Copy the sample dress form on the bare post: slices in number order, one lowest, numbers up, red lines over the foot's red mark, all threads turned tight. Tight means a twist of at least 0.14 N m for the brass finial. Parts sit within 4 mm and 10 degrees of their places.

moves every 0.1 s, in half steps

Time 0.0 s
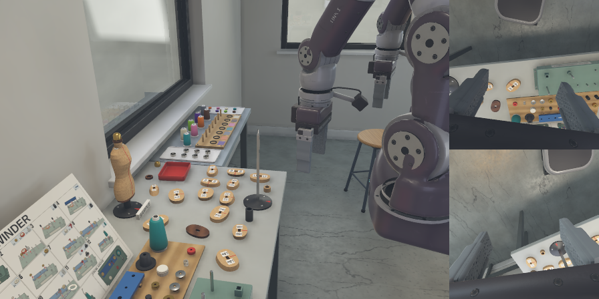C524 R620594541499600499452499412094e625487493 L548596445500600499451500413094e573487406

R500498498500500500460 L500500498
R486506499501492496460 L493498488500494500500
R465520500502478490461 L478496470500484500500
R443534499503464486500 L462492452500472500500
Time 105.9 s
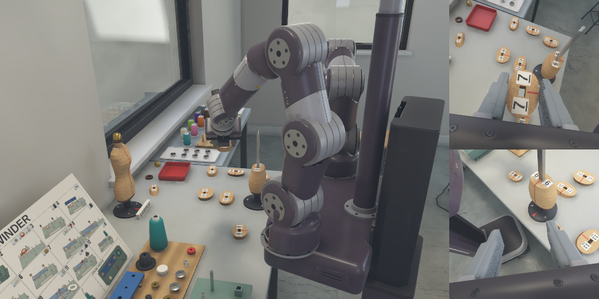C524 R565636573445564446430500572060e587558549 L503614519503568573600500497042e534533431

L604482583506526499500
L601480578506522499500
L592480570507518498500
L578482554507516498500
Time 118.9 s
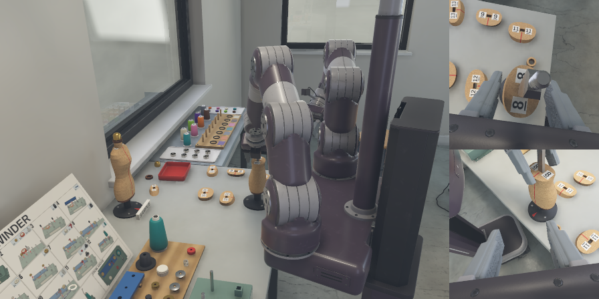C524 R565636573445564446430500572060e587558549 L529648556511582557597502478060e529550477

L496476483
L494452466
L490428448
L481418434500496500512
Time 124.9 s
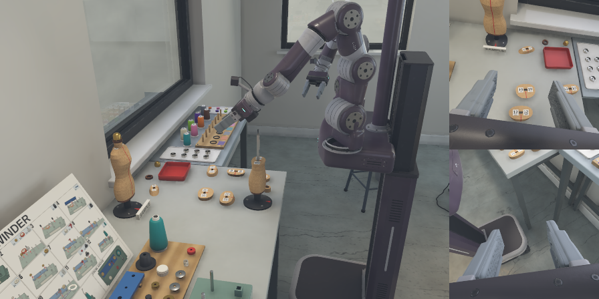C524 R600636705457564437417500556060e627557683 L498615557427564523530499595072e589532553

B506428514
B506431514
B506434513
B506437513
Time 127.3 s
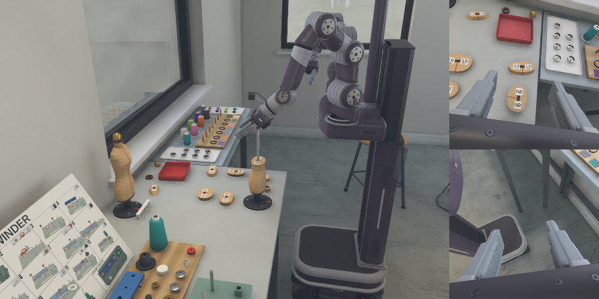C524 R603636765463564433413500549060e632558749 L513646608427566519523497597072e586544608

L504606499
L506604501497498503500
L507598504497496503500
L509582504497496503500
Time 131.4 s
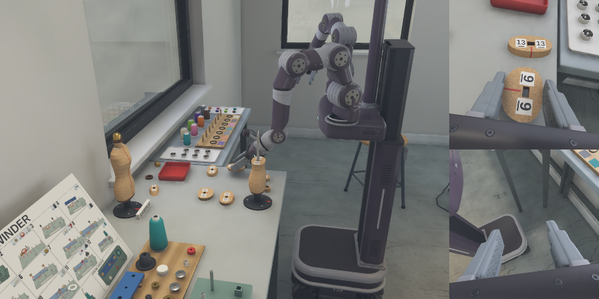C524 R603636765463564433413500549060e632558749 L507679611425565515519499598052e563575605

L496404464506480491500
L497398446510468486500
L496398431511458482500
L500394424509450481500
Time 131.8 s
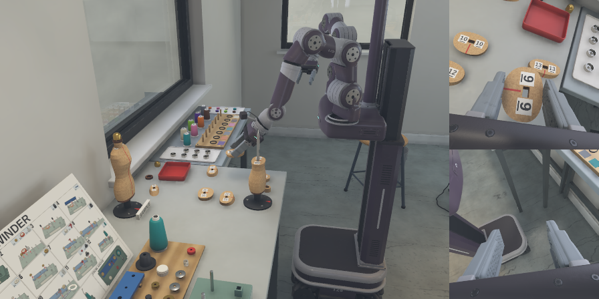C524 R603636765463564433413500549060e632557750 L506657599430572501493492599052e575556607

L505396427506446483500
L508414440503452488500
L508436459500462492500
L508446467500466492500
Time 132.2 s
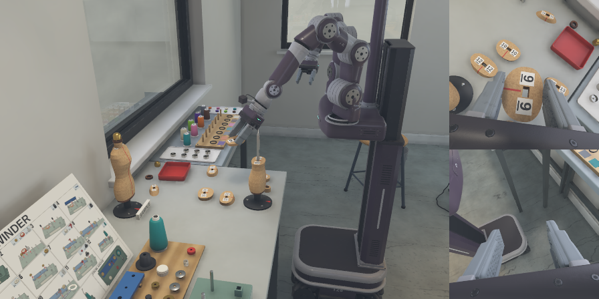C524 R603636765463564433413500549060e632557750 L507641588439577482462491592052e589547612

L512444466499464494500e552516523
L520436460495454495500
L523428454490442498500
Re500502500 L530424454485436501500e505472514
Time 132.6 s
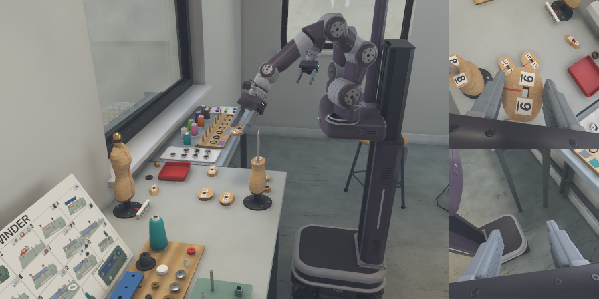C524 R603636765463564433413500549060e632557750 L512627580452577459431496573052e597547616

L537424456481434502500
L540430462480434506500
L540440469480440506500
L535454475482450506500
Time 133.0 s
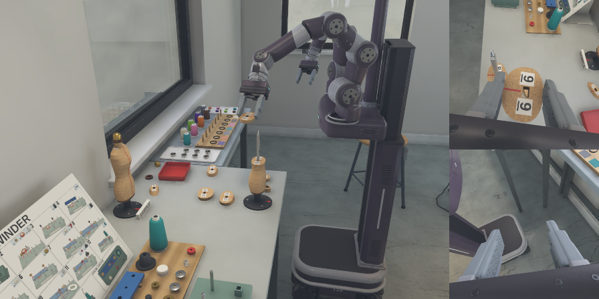C524 R604636765463564433413500549060e632558749 L520613572474568432407500536052e598545618

L529466482486462505500
L519480488491476502500
hold
L500498498498498500500
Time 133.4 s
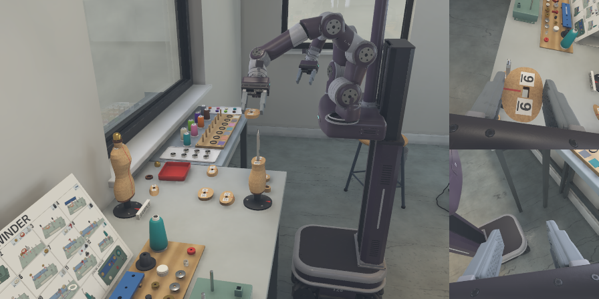C524 R603636765463564433413500549060e632558749 L523609570483564425402500522052e596545619

hold
Re501508494 L500500498e506512501
Re501510494 L507502479e505504495
L513504454
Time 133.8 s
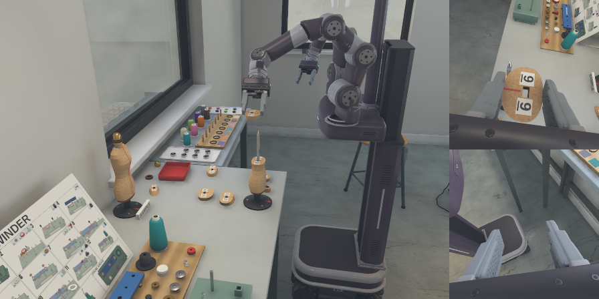C524 R603636765463564433413500549060e632559749 L524609567483564425402500522052e596546618

L517504438
L520508435
L517506445
L512506458
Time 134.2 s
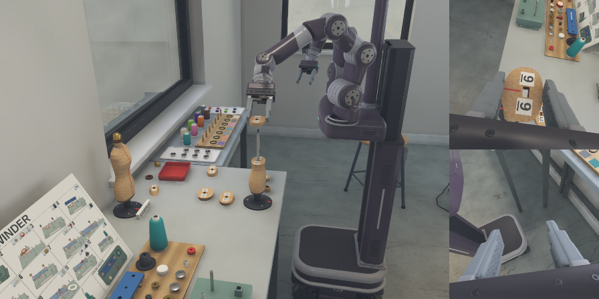C524 R604636765463564433413500549060e632559749 L527611555483564425402500522052e597546615

L508510475
L505518487
L501526494
L501530496
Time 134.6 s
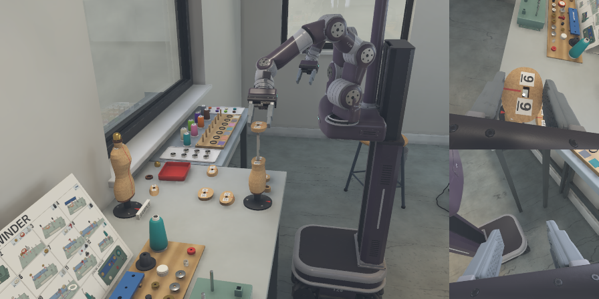C524 R604636765463564433413500549060e632559749 L527616552483564425402500522052e596547614

L500530498
L502530500
L502542500
L500558500
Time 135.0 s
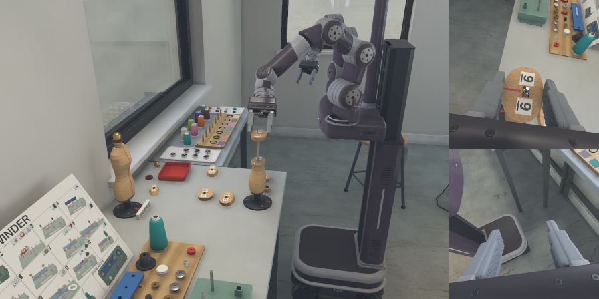C524 R604636765463564433413500549060e632559749 L528624552483564425402500522052e594550613

L500572498
L500580500
L500572500
L500556498
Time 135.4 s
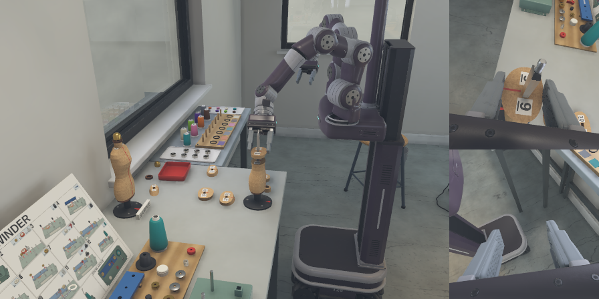C524 R603636765463564433413500549060e632559749 L528640552483564425402500522052e587557611

L500536500
L500522500
L500510500
hold
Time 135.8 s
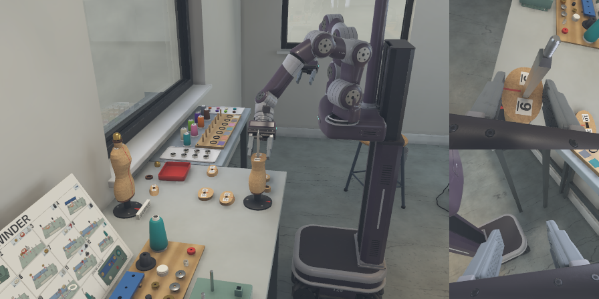C524 R604636765463564433413500549060e632559749 L528644552483564425402500522052e585560611

hold
L500500498500502500515
hold
L500500500502500500500
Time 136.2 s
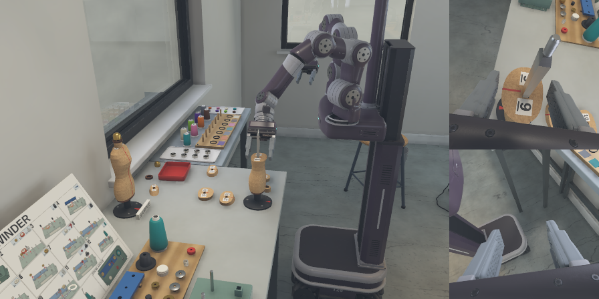C524 R603636765463564433413500549060e632559749 L527644552482564425403500523067e585560611

hold
L502498500
L505486514
L508468535
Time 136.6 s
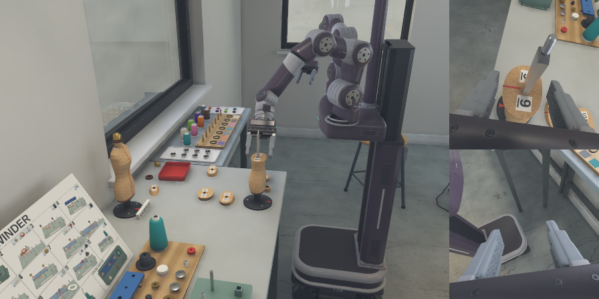C524 R603636765463564433413500549060e632559749 L528642555482564426403500523067e586559611

L499454557
L481448570500498500505
L449466558499496498500
L417490538499494498500
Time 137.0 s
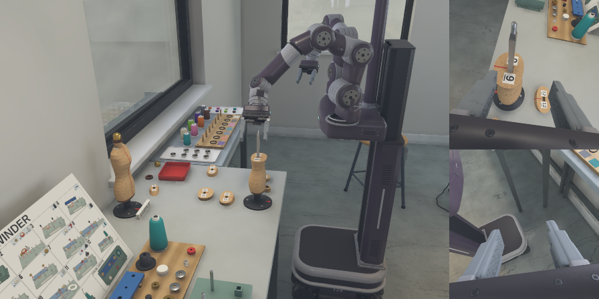C524 R604636765463564433413500549060e632559749 L521634567484564424402501521072e587555617

L396516520500494498500
L394532514500494500500
L407552509498494500500
L422570508500496500500
